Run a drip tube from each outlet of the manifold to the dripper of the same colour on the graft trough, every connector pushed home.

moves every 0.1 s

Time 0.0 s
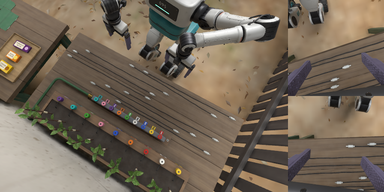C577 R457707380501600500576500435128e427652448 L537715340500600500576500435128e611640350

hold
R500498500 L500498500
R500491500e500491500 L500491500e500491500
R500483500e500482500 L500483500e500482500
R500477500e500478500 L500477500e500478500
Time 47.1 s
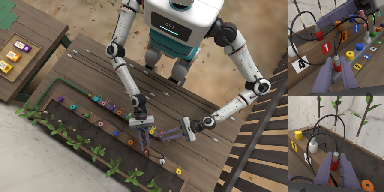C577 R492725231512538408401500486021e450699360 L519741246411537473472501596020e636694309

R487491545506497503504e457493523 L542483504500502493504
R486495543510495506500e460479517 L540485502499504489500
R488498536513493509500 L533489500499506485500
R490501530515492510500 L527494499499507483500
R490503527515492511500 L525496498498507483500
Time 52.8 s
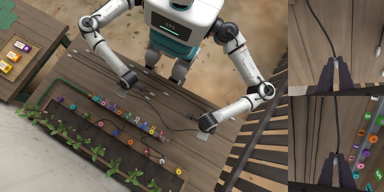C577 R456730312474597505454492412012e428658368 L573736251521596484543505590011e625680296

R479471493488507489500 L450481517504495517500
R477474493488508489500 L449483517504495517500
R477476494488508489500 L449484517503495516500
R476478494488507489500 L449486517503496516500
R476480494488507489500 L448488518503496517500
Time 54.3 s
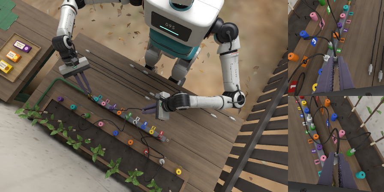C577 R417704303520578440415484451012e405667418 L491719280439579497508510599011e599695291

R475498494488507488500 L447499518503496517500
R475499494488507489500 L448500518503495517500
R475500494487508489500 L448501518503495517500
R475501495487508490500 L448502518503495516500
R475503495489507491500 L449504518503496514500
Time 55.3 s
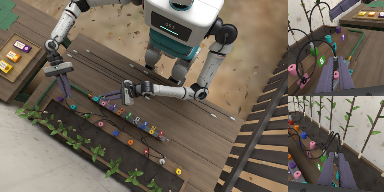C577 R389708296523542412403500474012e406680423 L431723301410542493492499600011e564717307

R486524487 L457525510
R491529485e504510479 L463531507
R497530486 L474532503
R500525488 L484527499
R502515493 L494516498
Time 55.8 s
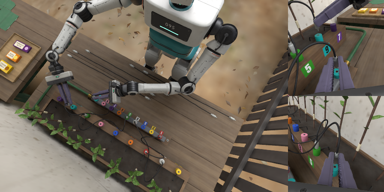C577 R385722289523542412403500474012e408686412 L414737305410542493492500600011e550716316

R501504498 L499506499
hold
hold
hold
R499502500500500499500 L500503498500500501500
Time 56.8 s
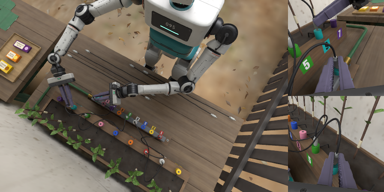C577 R385725289523541412403500475012e409688411 L414742304409541493492500600011e549717316

R499519502 L502519498500499496500
R499523502504500501500 L503524498500499494500
R498526502506500501500 L504527497501500493500
R498531503507500501500 L504531496502500492500
R498535503508500501500 L505536496502500490500
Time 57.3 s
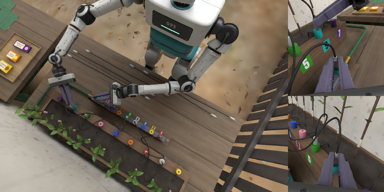C577 R385726289522540411403499475012e410689410 L414743304409540493493500600011e549717317

R497539504509501501500 L506540496501498489500
R497540504510506501500 L506541496502493489500e497507510
R497537504510511501500 L506539496503488489500e496513518
R498524503507508500500 L504528497502490492500e497511515
R499514502503503499500 L503516498502496495500e500505506
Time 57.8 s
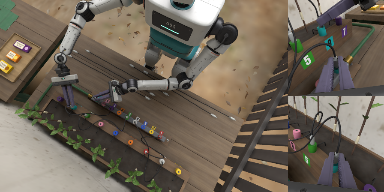C577 R385727289513541410401500486012e409689415 L414744304410541482481501598011e548721323

R500505501502501499500 L501507498502499497500e501500500
R500498500501500499500 L500500499501499499500
R500497500500500500500 L500498499
hold
hold
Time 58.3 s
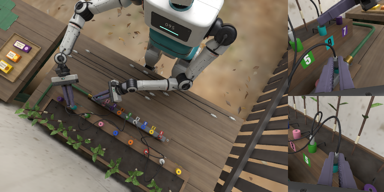C577 R385727289512541410401500486012e408688417 L414744304411542482480499598011e548721323

R500497501500500500510 L500498500499500501510
R500497501500500500509 L500498500499500501509
hold
R501499501 L500499500500500500500
R500501502 L502500500
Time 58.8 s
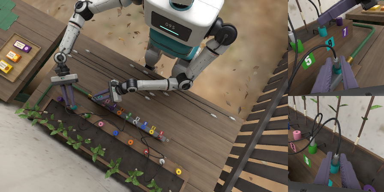C577 R385726289512541410401500486021e408687417 L414743304411541482480500598020e549721323

R497496515 L515494503
R494491531 L530488505500500499500
R491489544503498502500 L539484505499501496500
R489492547506496504504 L541484504499503493504
R489495542510494507500 L536487502499504488500
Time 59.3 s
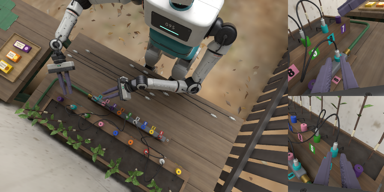C577 R381722306513546412401498484021e407682431 L429737306413546483482502598020e561724318

R490499535513493509500 L530491502498505484500
R491502530515492509500 L525494502497506483500
R491503528515492509500 L524496501497507483500
R491502528514493510500 L524497501498507482500
R491503528514493510500 L523498501498506482500
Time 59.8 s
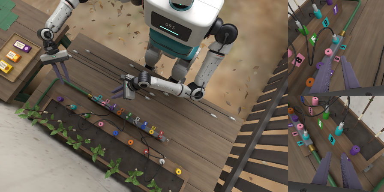C577 R376722325514571431407486467025e406674435 L445733306431572489496511599024e561714306

R492504528515492510500 L523498501498506482500
R492505527515492510500 L523499501498506482500
R491505527515492509500 L523499501497506483500
R491505528515493509500 L523500501497506483500
R492505527514493510500 L523500501498506483500
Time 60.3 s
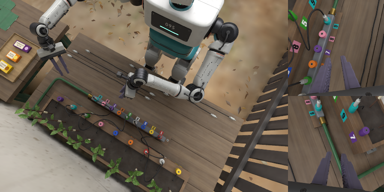C577 R372725340508589455415482450025e406671434 L457732307456589491511515598024e556703301

R492506527514492510500 L523501501498506483500
R492507528515492510500 L522501501497506483500
R492507527515492510500 L522502501497506483500e488478496
R492507527514493509500 L522503501498506483500e491475494
R492507527514493509500 L522503501498506483500e489475496
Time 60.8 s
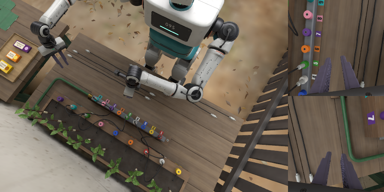C577 R367728355495598480427483433025e406669434 L470733307485598490527514595024e550691298

R492508527515493510500 L522503501497506483500e489477498
R492509527515492510500 L522504501497506483500e489477499
R492510526514492510500 L522506501498506483500e488478501
R492510526514493510500 L522506501498505483500e488481503
R493512526514493509500 L522507501497505483500e487483505
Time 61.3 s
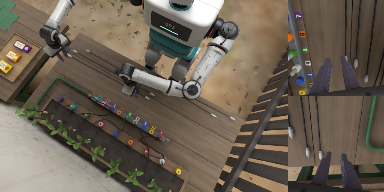C577 R363733369478597505441490420025e406669435 L482736308516598485541507591024e544680298

R493514526514493509500 L522509500497506483500e487485506
R491519530514493509500 L524514500498506484500e492488504
R490525532513493508500 L526520501498505486500e494492503
R492531526508496505500 L522526501499503491500e499495500
R495532517 L515529501e501494498
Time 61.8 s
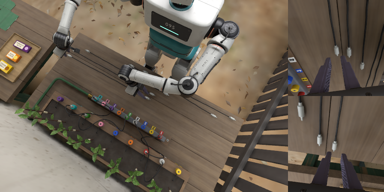C577 R359747384464591521450501413025e407671439 L494747308537591479550500587024e540674300

R498521509 L507519500
L502507500500500500500
L500501501
hold
hold
hold
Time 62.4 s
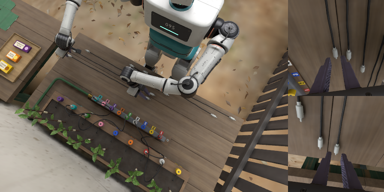C577 R358750386464591521450501414025e407672440 L495750308537591479550500587024e540673300

R500508499500499501500 L500508500e499499501
R500516499 L500516500e498498502
R500519500 L499518500e497502503
R500517500 L499516500e499505502
R500512500 L500512500e500505501
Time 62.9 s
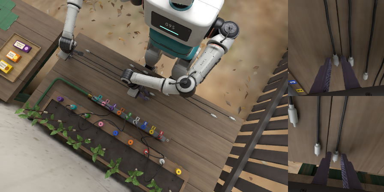C577 R358757385463591521450500413025e407673439 L495757308537591479550500587024e539674301

R500508500 L500508500
L500504500
R500501500
hold
R500500500500500500476 L500500499500499500476
hold
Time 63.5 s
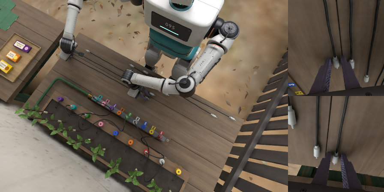C577 R358759385463591521450500413025e407674438 L495759308537591479549500587024e539675301

L500500500
hold
hold
hold
R501499500 L499498500
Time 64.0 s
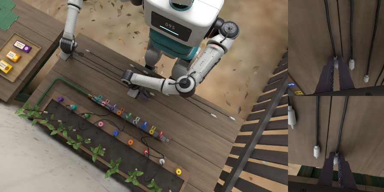C577 R358759385463591521450500413012e407674438 L495759308537591479549500587011e539675301

R503492498 L497491501
R506482495 L494481502501500501500
R511472491497502499500 L490470500501499504500
R515467487494504497500 L486462498501498507500
R517468483491506494500 L485460496501496510500
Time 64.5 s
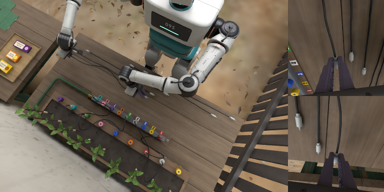C577 R363748381465592518448497415012e407672440 L491747308532593481548502588011e540669300

R517472482488507492500 L484462493502494514500
R516475481486508491500 L485466491502494516500
R516478480485508491500 L485468491502494516500
R517480479486508491500 L484470490502494516500
R518481478486508491500 L484472489502494516500
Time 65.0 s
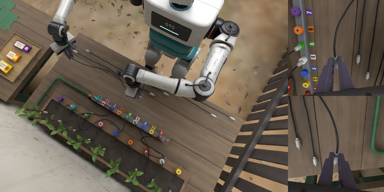C577 R373734370483598495434485427012e408669444 L481726303503599487534511593011e551659293

R519482477486508492500 L483473487502494516500
R520483477485508492500 L483474486502494516500
R520485476485508491500 L483476486502494516500
R521487475486508491500 L482478486502494516500
R521488474486509491500 L481481486502494516500
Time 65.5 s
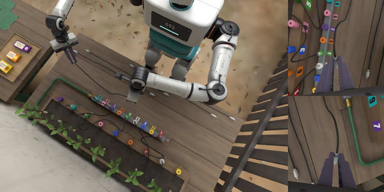C577 R384725356495595470420478443012e409667447 L472713295475596490519516597011e561657289

R521489474485508491500 L482483486502494516500
R521491474485508492500 L482485485502494516500
R522492474486508492500 L482486484502494517500
R523493474486508491500 L482489484502494517500
R523494474485508491500 L482490484502494516500
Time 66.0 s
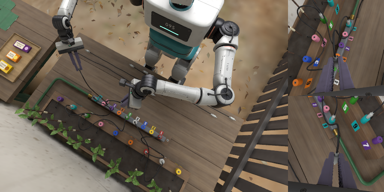C577 R396720342503584446409479463012e410667451 L462706287448585489503515599011e570661286

R523496474485508492500 L481492484502493516500
R522497474485508492500 L481494485502493517500
R522498473485508491500 L481496484502494517500
R523499473486508491500 L481497484502494516500
R523500473486508492500 L481499484502494516500
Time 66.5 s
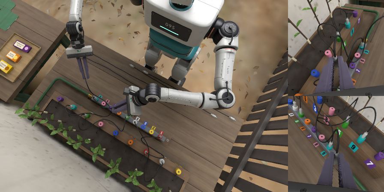C577 R407719329504568427403486481012e411668453 L453703279429569485489510599011e575670285

R522501473485508492500 L482500485501494516500
R521502475486507492500e496504491 L483502486501494515500
R520503477488507493500 L483503487502495514500
R521505475490506494500 L482507486502496512500
R525511470492504495500e496530475 L479512483501496510500
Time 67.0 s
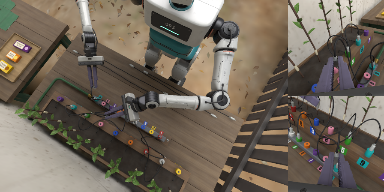C577 R420722313501547412400497497012e409672446 L442705271414547479477501597011e575681286

R523516466493504496500e498539471 L475517482500497508500
R517526467495503497500e503544470 L474526484500498504500
R512531470e508545473 L476533487
R506532478e511541480 L481532491
R502526485e511531488 L487527495
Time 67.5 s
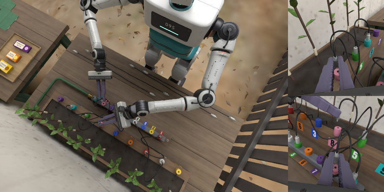C577 R427737298500542409400500500012e411695432 L429720264412542477475499597011e563689291

R500514493 L493515498
hold
R500500500 L501500500500500500500
hold
L500500500
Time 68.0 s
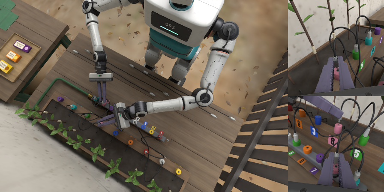C577 R427739296500542409400500500012e413699430 L428722263412542477475500597011e561690292

hold
hold
hold
R497502500 L500503500500500501500
R495505501499500500500 L500507500
R496509501e505510503 L501510500
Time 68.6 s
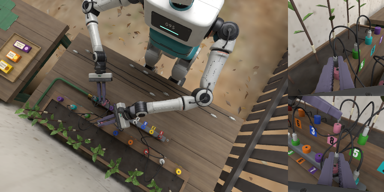C577 R426740297500542409400500500012e413699431 L428724263412542477475499597011e561691293

R498511501501501500500 L501511500500500499500
R499511501 L501512499500500498500
R497514502502500500500 L502515498
R497518502504500499500e502505499 L502519498501500496500e498498500
R496522503 L503522497e497496499
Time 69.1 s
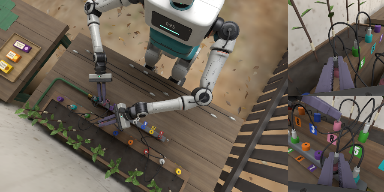C577 R426742297501540409400500499012e415703431 L428726263411541477475500597011e561692293

R495526504506501500500 L503526496502499494500e496499501
R494530504508501500500 L504531496502499492500
R493534505510502500500 L505535495502499491500
R493538506511503500500 L506539495503498490500
R494539506511508499500 L506537496503492490500
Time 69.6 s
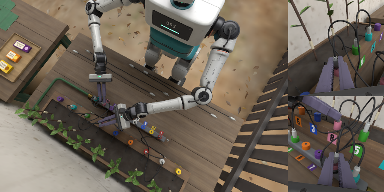C577 R426743297501540408400500499012e415703431 L428728263412541478476500597011e560691293

R494537506511514499500e519531500 L506535496503487491500
R495526505508512499500e520529501 L505525496503489494500
R497513503505505500500e513517502 L503515498502495496500
R498505501503502500500e509511501 L501506499501497498500
R499498500501502500500e508509500 L500500499501498500500
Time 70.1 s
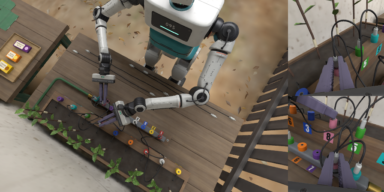C577 R426744297490541409401500511012e423715432 L428728263415541467464500593011e560698296

R499496500e505505500 L500498500
hold
R500496500499500501500
hold
hold
R499496500499500501510 L500498500500500500510
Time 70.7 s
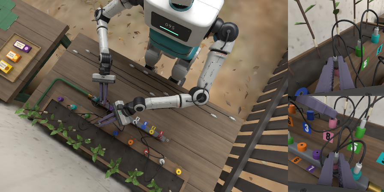C577 R426744297489542410401500512012e425717432 L428728263415542467463500593011e560698296

R499496500499500501509 L500498500500500500509
hold
hold
R501502504 L503501501
R499495516e502499516 L514497507
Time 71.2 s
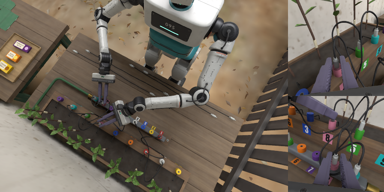C577 R426743297489541409401499512021e425717433 L428727263415542467463500593020e560697296

R496488530e502494530 L527491513
R489485541502499501500e493478539 L535489518500501498500
R483485544505497502504e481455540 L536492521500503495504
R482488539510494504500 L531496521499505490500
R482491533513492506500 L526499519499506485500
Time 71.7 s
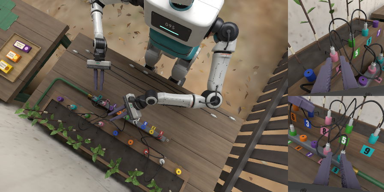C577 R420735317491548412400495507025e418699451 L445722273418547469467503594024e576696291

R481495529515491507500 L522501516499507483500e505468488
R481496527516491508500 L520502514499508483500
R481496526515492508500 L520503514499508483500
R483498526515492507500 L520503514499507483500
R483499526515491507500 L519503515499507483500
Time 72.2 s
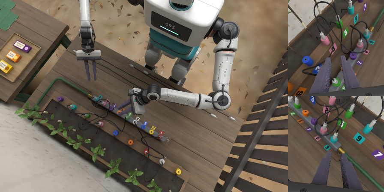C577 R410733332496569428402482488025e412674455 L457723281432570478482514597024e577681286

R483499526515490507500 L518503515499507483500
R483499525515491507500 L519504514499507483500
R483499525516491507500 L519504514500507483500
R483500525516491508500 L519504514500507484500
R482500525515491508500 L519505514499507484500
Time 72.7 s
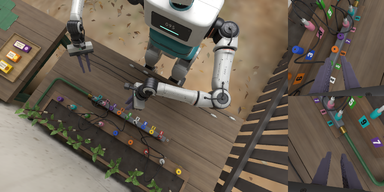C577 R401732346496587450409476465025e412672454 L467725288454587484500518598024e572673286

R482501525515491508500 L519506514499507483500
R482502525515492507500 L519505514499507483500
R482502525515492507500 L518505513499507484500
R483502526515491508500 L519506514499507484500
R483503526515491508500 L519507514499507483500
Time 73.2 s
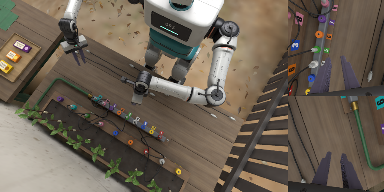C577 R391732360490596474420477444025e411675451 L478728296481597486519518597024e563667288

R483503525515492508500 L518507514499507483500
R482504525515492508500 L518508514499507484500
R482504525516491507500 L519508514499507484500
R483505525516491507500 L519509514499507484500
R483506525515492508500 L518510514499507484500
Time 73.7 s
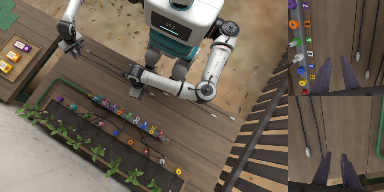C577 R382735374479598500434486426025e410678447 L488732304509598484537511592024e553665291

R483507524515492508500e500501500 L519511514498507484500e479494511
R482509525515491508500e500502499 L519513515499507484500e479488512
R479515530514492507500e502499506 L522519516499506485500e481488513
R478521533512493506500 L524525517499505487500e486499509
R481526527507496504500 L520530515499503492500
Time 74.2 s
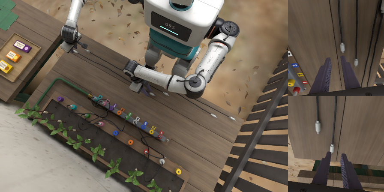C577 R372740387466592519446498416025e410678449 L498740311532592479549502587024e544662297

R487529518 L514532511500501497500
R494519509 L507521505
hold
R500500500
hold
